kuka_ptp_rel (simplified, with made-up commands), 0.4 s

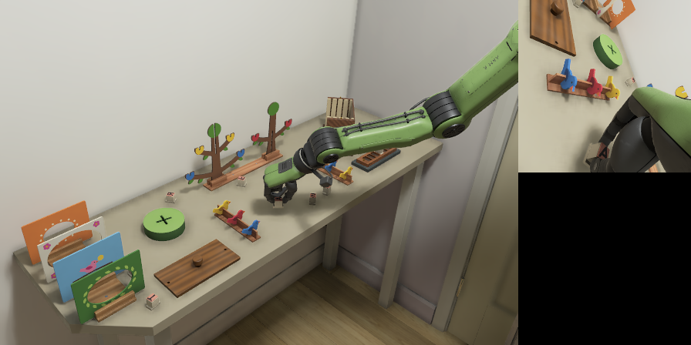R joints 12 28 68 -49 16, 513 -472 51, -11 -29 -95, 94 -35 0, 7, tips 15 30 124, 16 60 125, 7 44 64, -10 42 56. Torso joints 831. Base. Camera 944 511 818, -30 -79 -54, -94 35 2

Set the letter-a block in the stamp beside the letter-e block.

PTP_REL {A1 -11.36, A2 7.78, A3 12.02, A4 -3.72, A5 13.52}
GRIP(0.0)
SET_middle({middle_x 0.0, middle_y 0.5, middle_z -1.0})
SET_ring({ring_x 0.0, ring_y 1.2, ring_z 0.0})
